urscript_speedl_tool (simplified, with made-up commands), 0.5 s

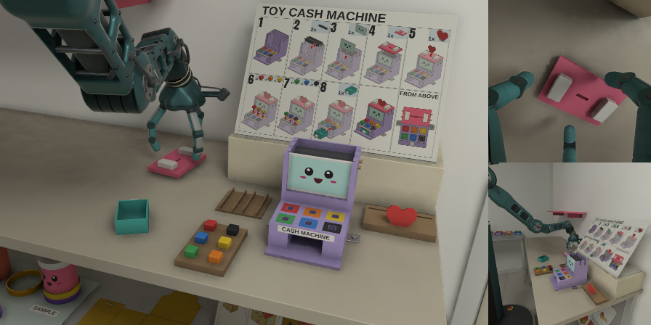R -128 412 983, 0 100 0, -43 0 -90, 101, tips 0 -59 153, 51 29 153, -51 29 153. Base. Camera 456, 1 42 91, 100 -3 0

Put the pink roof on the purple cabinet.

speedl(in_tool([0.001, -0.002, 0.028, -0.02, 0.02, 0.00]), a=5)
rq_move(80)
set_thumb([0.000, 0.000, 0.000])
set_index([0.000, 0.000, 0.000])
set_middle([0.000, 0.000, 0.000])
set_base([0.000, 0.000, 0.000])
